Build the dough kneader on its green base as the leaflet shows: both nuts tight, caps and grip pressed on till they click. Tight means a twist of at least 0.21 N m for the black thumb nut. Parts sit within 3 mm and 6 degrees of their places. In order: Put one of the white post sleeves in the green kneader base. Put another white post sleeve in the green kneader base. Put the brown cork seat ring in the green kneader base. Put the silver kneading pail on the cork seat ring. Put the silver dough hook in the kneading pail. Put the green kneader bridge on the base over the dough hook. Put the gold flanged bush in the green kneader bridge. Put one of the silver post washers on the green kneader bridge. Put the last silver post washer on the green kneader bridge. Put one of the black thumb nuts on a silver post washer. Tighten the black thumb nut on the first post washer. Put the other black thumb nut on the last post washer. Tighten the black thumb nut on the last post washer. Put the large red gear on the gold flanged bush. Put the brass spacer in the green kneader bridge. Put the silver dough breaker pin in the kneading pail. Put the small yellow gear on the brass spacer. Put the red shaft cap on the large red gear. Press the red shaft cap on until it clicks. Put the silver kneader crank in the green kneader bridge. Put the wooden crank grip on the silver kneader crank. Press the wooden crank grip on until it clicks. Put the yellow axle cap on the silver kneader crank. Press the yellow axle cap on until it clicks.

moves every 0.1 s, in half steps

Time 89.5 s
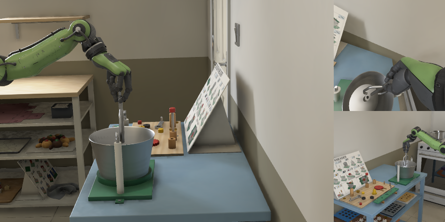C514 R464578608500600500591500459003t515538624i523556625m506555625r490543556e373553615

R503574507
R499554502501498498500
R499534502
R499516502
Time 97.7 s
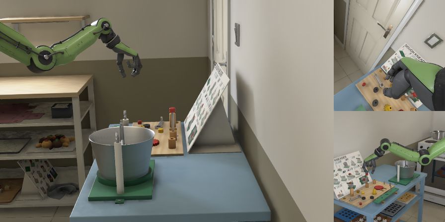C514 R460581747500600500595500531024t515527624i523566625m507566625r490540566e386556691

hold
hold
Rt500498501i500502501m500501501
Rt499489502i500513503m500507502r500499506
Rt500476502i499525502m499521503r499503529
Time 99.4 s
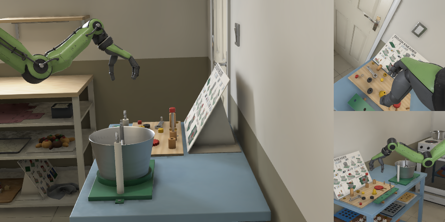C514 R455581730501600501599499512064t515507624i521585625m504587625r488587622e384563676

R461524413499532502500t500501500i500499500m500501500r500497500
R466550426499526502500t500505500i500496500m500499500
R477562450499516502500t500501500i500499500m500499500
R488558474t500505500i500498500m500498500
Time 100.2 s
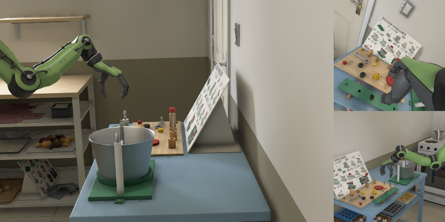C514 R447595714501600500600499494057t515511624i521583625m504584625r488584622e378571659

hold
R500504500
R499516502e501516503
R499532502e501532503
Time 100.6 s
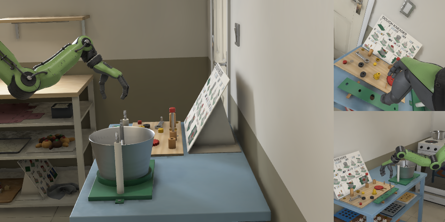C514 R447597714501600500600499494057t515511624i521583625m504584625r488584622e378572659

R500546500e499544502
R502554501e498546499
R500550500e498546499
R498546499e500544500
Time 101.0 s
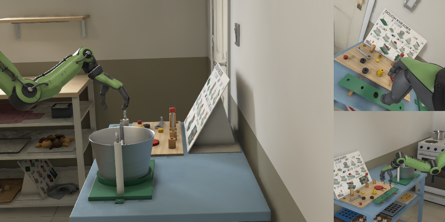C514 R447608714500600500600500494057t515511624i521583625m504584625r488584622e378581659

R498542499e500542500
R500542500e502542501
R500540500e502542501
R500542500e502542501
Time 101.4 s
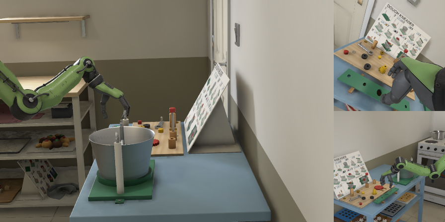C514 R447617714500600500600500494057t515511624i521583625m504584625r488584622e378590659

R500540500e502542501
R499532502e503540502
R499516502e505526503
hold
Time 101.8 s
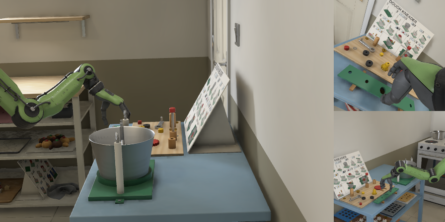C514 R447622714501600500600499494057t515511624i521583625m504584625r488584622e378598660

hold
hold
hold
R500510500
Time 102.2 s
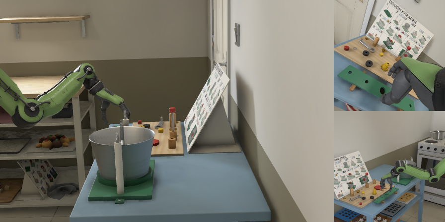C514 R447622714501600500600499494057t515511624i521583625m504584625r488584622e378598660

R501516498
R500514500
hold
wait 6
R500502500
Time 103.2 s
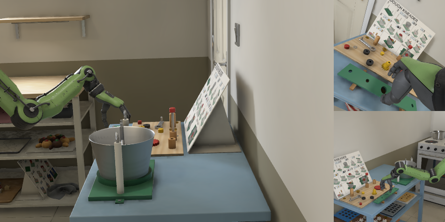C514 R447624714500600501600500494057t515511624i521583625m504584625r488584622e378599659

hold
hold
hold
R500514500500496500500
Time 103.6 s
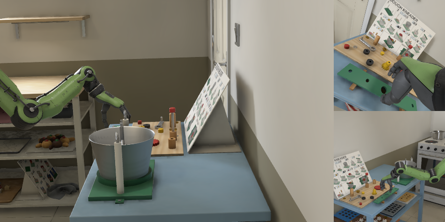C514 R447625714500600501600500494057t515511624i521583625m504584625r488584622e378599659

R498528499500494500500
R497536501500494500500
R499536502500494500500
R497534501500494500500
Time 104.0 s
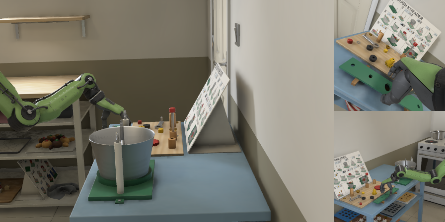C514 R447632714500600500600500499057t515511624i521583625m504584625r488584622e376600658

R498530499500496500500
R500516500500498500500
R500506500
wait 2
Rt500505500i500495500m500495500r500495500
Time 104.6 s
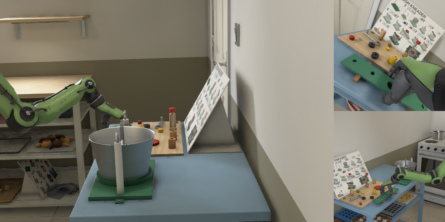C514 R447635714500600500600500500057t515511624i521583625m504584625r488584622e374601657

hold
Rt500505500i500495500m500495500r500495500
Rt500504500i500495500m500495500r500495500
Rt500504500i500495500m500495500r500495500
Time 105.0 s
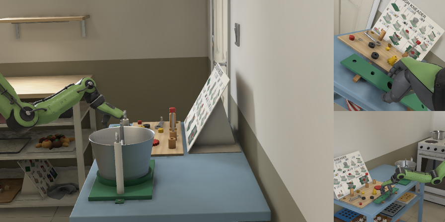C514 R447635714500600500600500500046t515516624i521577625m504578625r488578622e374601657

Rt500504500i500495500m500495500r500495500
Rt500504500i501500500m500495500r500495500
Ri500498500m500499500r500495500
Rt501515497i500492498m500497498r500497499
Rt502526494i499486497m500494498r500496499
Rt502529492i499485497m500492498r500495499
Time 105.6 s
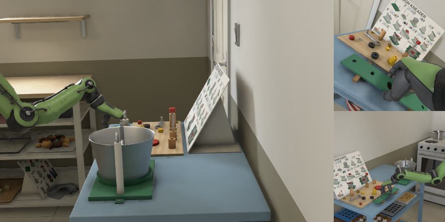C514 R447635714500600500600500500038t515520624i521573625m504574625r487573622e374601657

Rt502529492i499484497m500491498r500496499
Rr500495499
Ri500484496
hold
R500488500
R500468500500504500500
R483456494500508500500
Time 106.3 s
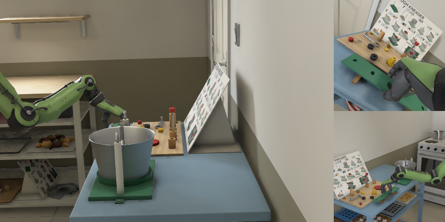C514 R447632714500600500600500499038t516520624i521573625m504573625r487573622e375601658

R454462480500508500500
R427478470500506500500
R415490462
R414496464
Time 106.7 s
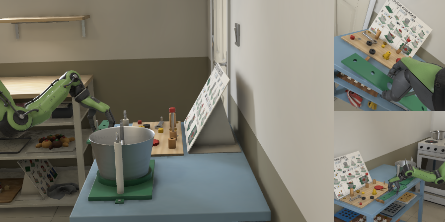C514 R432628707501600500600499495038t516520624i521573625m504573625r487573622e371603649

R416498465500496500500
R426500471
R441500477499496502500
R463500488499496502500
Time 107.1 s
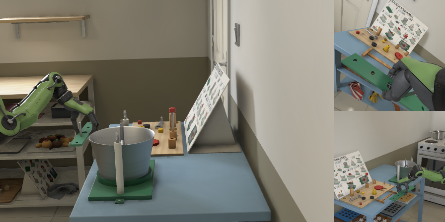C514 R418628701501600500600499498038t516520624i521573625m504573625r487573622e364604638

R483500496
Rt500529492
hold
hold
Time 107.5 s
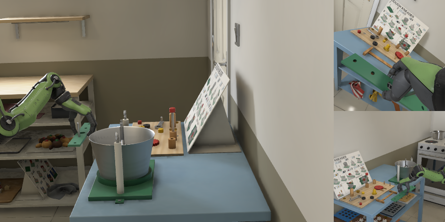C514 R417628701500600500600500498038t515520624i521573625m504573625r487573622e363604637

B500500498
B501500493
B502500485
B502500476
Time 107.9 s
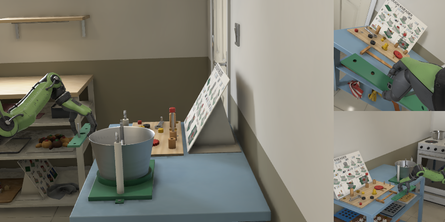C514 R418628698500600500600500496038t515520624i521573625m504573625r487573622e363604636

B503500468
R499498497 B504500460
B505500453
B505500446
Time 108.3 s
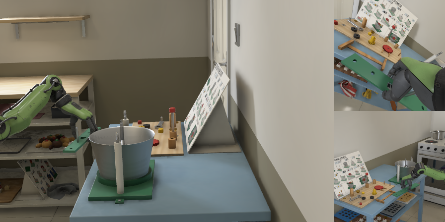C514 R421628682501600500599499484038t515520624i521573625m504573625r487573622e359604628

B506500440
R498498499 B507500434
B507500429
B507499424
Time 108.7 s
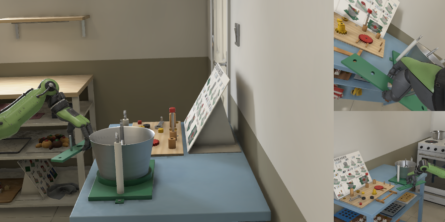C514 R422628656500600500594500465038t515520624i521573625m504573625r487573622e351604616

R498496499500502500500 B508499421
B509499417
R500498500 B509499415
B508499413
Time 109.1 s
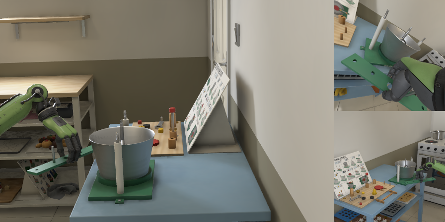C514 R417628625500600500582500442038t515520624i521573625m504573625r487573622e338604604

B508499414
B509499414
B509499415
B508499417
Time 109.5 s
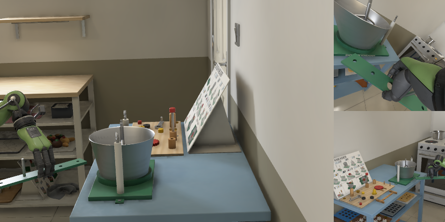C514 R403628596500600500565500424038t515520624i521573625m504573625r487573622e321604594

B508499419
Rt499529491r501495499 B508499423
B507499427
B507499432
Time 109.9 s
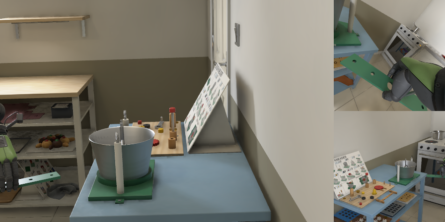C514 R385628573500600500546500411038t514520624i521573625m504573625r488573622e305604590

B506499436
B506499443
B505499449
B504500457
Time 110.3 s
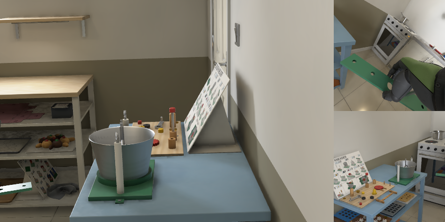C514 R369628559500600500531500405038t514520624i521573625m504573625r488573622e292604589

R502496501 B503500464
B503500471
R502498501500498500500 B502500479
Rt501529492 B501500488
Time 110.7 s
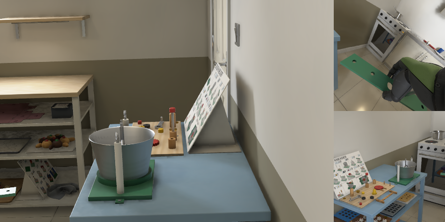C514 R361628554500600500525500403038t514520624i521573625m504573625r488573622e285604589

R502498501
hold
hold
hold
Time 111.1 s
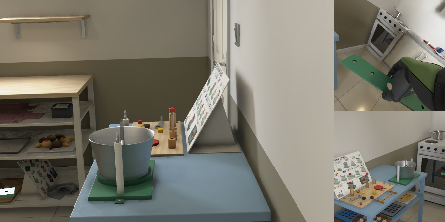C514 R361628554500600500525500403038t514520624i521573625m504573625r488573622e285604589

R500472500500506500500
R500444500500512500500
R502420501498514499500
R499410502494510498500
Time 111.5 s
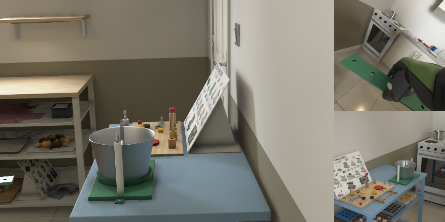C514 R361616554501600498517498401038t514520624i521573625m504573625r488573622e289603586

R498410503488498497500t502529492r500495499
R501416506481486493500
R507420507479478492500
R519422507481478493500
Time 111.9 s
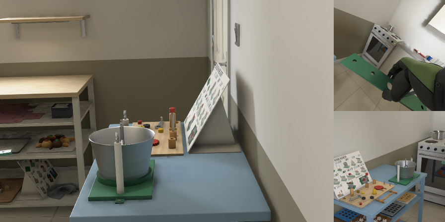C514 R362598554507599486527485405038t515519624i521573625m504573625r487573622e292599580

R535428505485478493500
R549438505490478494500
R563452505497478498500
R575464505502476504500
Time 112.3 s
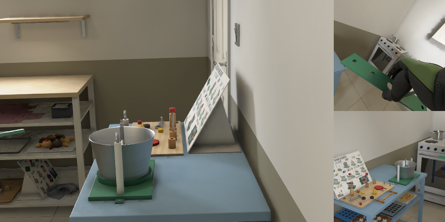C514 R373587555512598483541479411038t515519624i521573625m504573625r487573622e304598579

R590478508509474508500
R598488510513472513500
R599494516515470514500
R598494522515470514500
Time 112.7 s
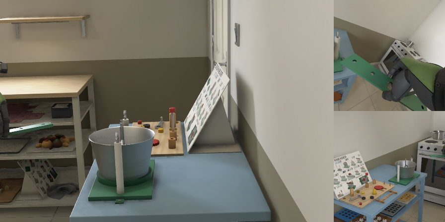C514 R393585558505600494560492420038t515519624i521573625m504573625r487573622e328597586

R593496529511468512500
R591496532509468508500
R590496538504466505500
R591496544502464501500
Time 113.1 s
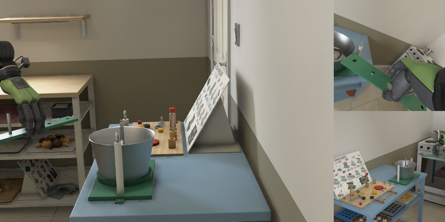C514 R412584565499600500578500437038t515520624i521573625m504573625r487573622e345591594

R592498549498464499500
R591498554499464497500
R590498560498466499500
R588498563500466500500
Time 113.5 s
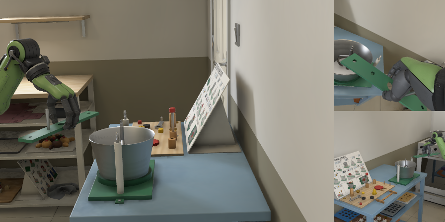C514 R431585576500600500591500459038t515519624i521573625m504573625r487573622e357585603

R585498568500468500500
R581498571499470497500
R579498574499472497500
R576496577501472498500
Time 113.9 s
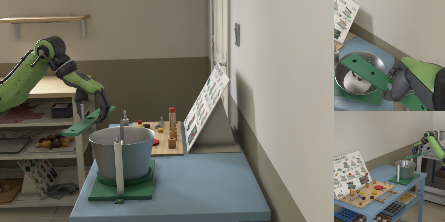C514 R448585591500600500598500480038t515520624i521573625m504573625r487573622e366578612

R574496581500474500500
R570498580500476500500
R558498573499480497500
R547500561499486497500
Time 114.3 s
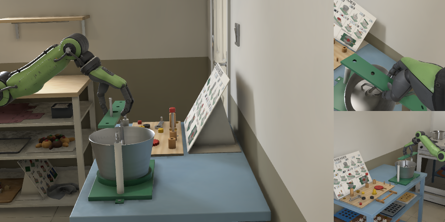C514 R462585607500600500600500497038t515519624i521573625m504573625r487573622e373568620

R526510538501492498500
R511518516500496500500
R501514503
R500504500
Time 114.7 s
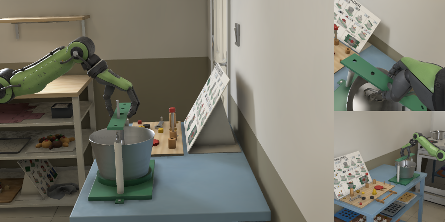C514 R464588610500600500600500500038t515519624i521573625m504573625r487573622e375566622

hold
hold
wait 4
R497496498
hold
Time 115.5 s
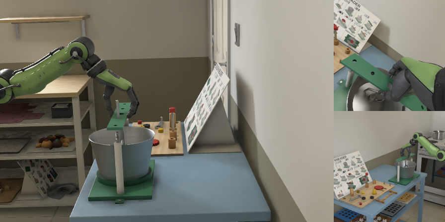C514 R464587610500600500600500500038t515519624i521573625m504573625r487573622e374567622

hold
hold
R502506501
R503512499498498499500
R501514498
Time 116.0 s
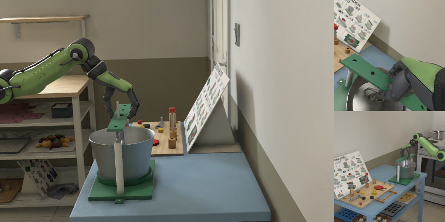C514 R464589610500600499600500500038t515519624i521573625m504573625r487573622e374567622

R501510498
R500508500t503529491
R500508500
R498510499
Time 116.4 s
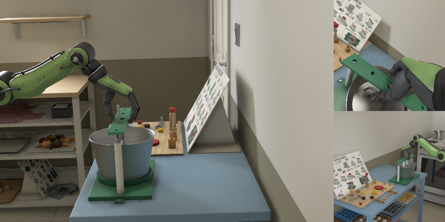C514 R465592610500600499600500501038t515520624i521573625m504573625r487573622e374568622

R498510499
hold
hold
hold
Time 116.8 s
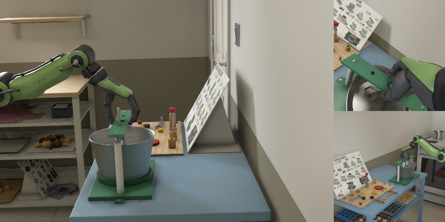C514 R465593610500600499600500501038t515520624i521573625m504573625r487573622e373569622

R500510500
R500522500
R498524499
R498516499
